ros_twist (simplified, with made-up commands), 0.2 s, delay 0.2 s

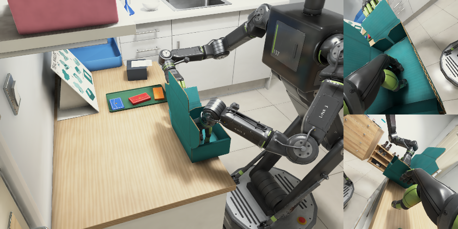R 426 -251 862, 0 47 -88, 0 88 47, 70, tips 15 5 125, 21 90 126, 4 90 125, -13 91 122, -28 94 107. L 431 27 820, -1 11 -99, -15 98 11, 24, tips 15 -28 124, 21 -67 125, 5 -67 126, -13 -66 121, -27 -69 109. Base. Camera 802 831 1589, -24 -78 -59, -95 31 -3

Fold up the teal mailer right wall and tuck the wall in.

right_twist: {linear: {x: -0.003, y: 0.116, z: 0.039}, angular: {x: 0.37, y: 0.01, z: 0.01}}
right_gripper: {position: 0.043}
right_thumb: {thumb_x: 0.000, thumb_y: 0.003, thumb_z: 0.000}
right_index: {index_x: 0.000, index_y: -0.022, index_z: 0.001}
right_middle: {middle_x: 0.000, middle_y: -0.006, middle_z: 0.000}
right_ring: {ring_x: 0.000, ring_y: -0.015, ring_z: 0.000}
right_little: {little_x: 0.001, little_y: -0.025, little_z: 0.002}
left_twist: {linear: {x: 0.000, y: 0.000, z: 0.000}, angular: {x: 0.00, y: 0.00, z: 0.00}}
left_gripper: {position: 0.034}
left_thumb: {thumb_x: 0.000, thumb_y: 0.000, thumb_z: 0.000}
left_index: {index_x: 0.000, index_y: 0.000, index_z: 0.000}
left_middle: {middle_x: 0.000, middle_y: 0.000, middle_z: 0.000}
left_ring: {ring_x: 0.000, ring_y: 0.000, ring_z: 0.000}
left_little: {little_x: 0.000, little_y: 0.000, little_z: 0.000}
cmd_vel: {linear: {x: 0.000, y: 0.000}, angular: {z: 0.00}}
